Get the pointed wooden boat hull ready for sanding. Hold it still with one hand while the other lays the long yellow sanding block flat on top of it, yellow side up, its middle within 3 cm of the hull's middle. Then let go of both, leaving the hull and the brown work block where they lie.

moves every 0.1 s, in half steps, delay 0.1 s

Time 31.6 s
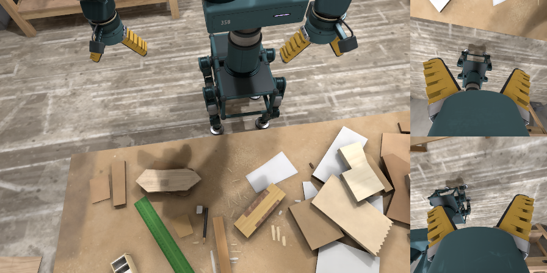C562 R436620376500600500401500488087e454529447 L557614363500600500401500488087e587534435

hold
R500504500 L500504500
R500518500e500518500 L500518500e500518500
R500534500e500536500 L500534500e500536500
R500548500e500546500 L500548500e500546500
R500552498e499546496 L500554498e499546496
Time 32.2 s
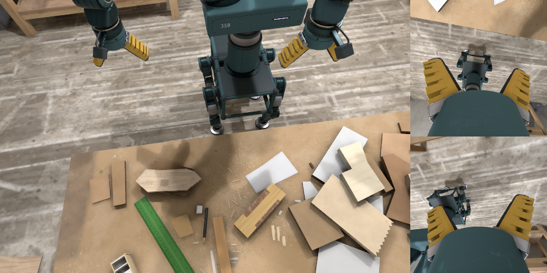C562 R436625376500600500401500488087e454533447 L557620363500600500401500488087e587538435

R500552500e499546496 L500552500e499546496
R500544500e500542500 L500544500e500542500
R500542500e500542502 L500540502e500540502
R500540500e500542502 L500540502e500542502
R500534500e501540504 L500534500e500542502
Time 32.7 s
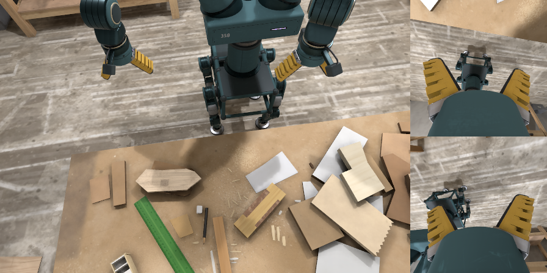C562 R436638376500600500401500488087e454544446 L557632363500600500401500488087e587550435

R500520500e501530506 L500520498e501530504
hold
hold
hold
L500504500
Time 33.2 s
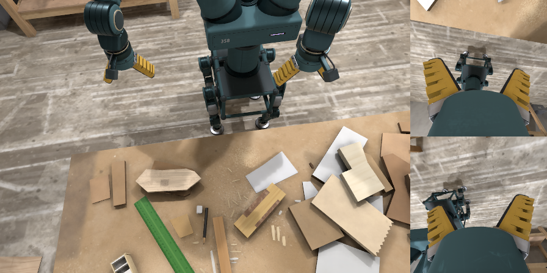C562 R436641376500600500401500488087e454550447 L557635363500600500401500488087e587555435

R500502500500500500460 L500502500500500500469
R503502483496498499460 L497506486494506501500
R508506458491494496460 L490512461487514505500
R511510424483488495500 L484522432479526508500
R516514397476484493460 L481530406469534510500
